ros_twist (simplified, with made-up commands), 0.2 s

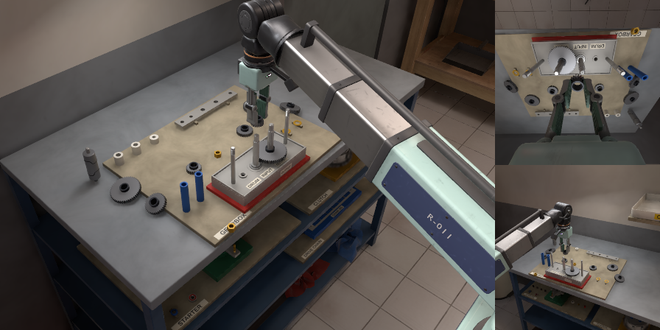R 707 -131 195, 0 0 -100, -4 100 0, 22. Base. Camera 125 540 826, 50 -56 -66, -73 -68 1

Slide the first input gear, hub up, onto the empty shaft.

twist: {linear: {x: -0.009, y: 0.011, z: -0.034}, angular: {x: -0.02, y: -0.01, z: 0.00}}
gripper: {position: 0.012}
cmd_vel: {linear: {x: 0.000, y: 0.000}, angular: {z: 0.00}}
